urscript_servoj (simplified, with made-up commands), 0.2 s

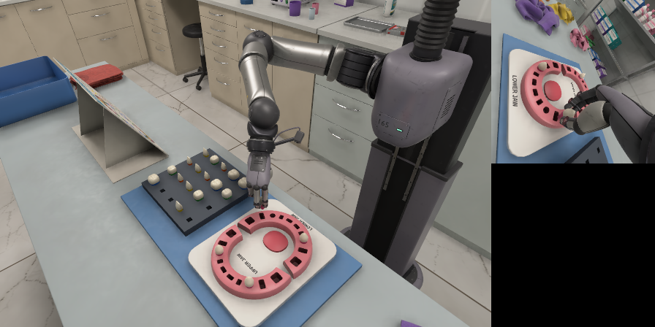R joints 109 59 68 118 -99 -46 25, 485 -95 93, 0 0 -100, 79 61 0, 11, tips 13 28 104, 20 51 105, 5 52 105, -8 35 47. Torso joints 757. Base. Camera 837 300 645, -47 -61 -64, -76 64 -5
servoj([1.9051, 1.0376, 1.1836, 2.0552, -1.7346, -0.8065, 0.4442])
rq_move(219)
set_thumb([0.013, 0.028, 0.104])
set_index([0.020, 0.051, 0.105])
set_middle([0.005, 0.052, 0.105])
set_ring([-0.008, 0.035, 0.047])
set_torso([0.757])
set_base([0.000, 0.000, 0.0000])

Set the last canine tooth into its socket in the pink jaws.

servoj([1.8861, 0.9998, 1.1726, 2.0827, -1.7553, -0.7730, 0.4596])
rq_move(255)
set_thumb([0.014, 0.038, 0.102])
set_index([0.019, 0.046, 0.104])
set_middle([0.005, 0.046, 0.102])
set_ring([-0.008, 0.036, 0.047])
set_base([0.000, 0.000, 0.0001])
